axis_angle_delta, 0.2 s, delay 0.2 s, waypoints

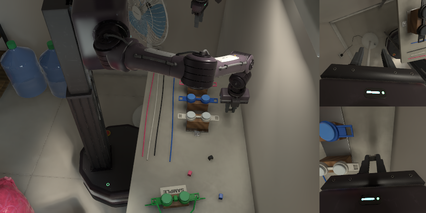R 539 -221 88, 2 8 -100, 98 -17 0, 17. L 502 291 195, 0 0 -100, -55 -83 0, 47. Base. Camera 133 -992 1057, 8 65 -76, 99 -13 -1

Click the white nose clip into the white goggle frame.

right position: -2.9 -0.1 2.7; rotation: -0.01 0.01 1.00 24.3; gripper: 0.0
left position: 0.0 0.0 0.0; rotation: 0.23 -0.97 -0.03 0.2
base: 0.0 0.0 0.0
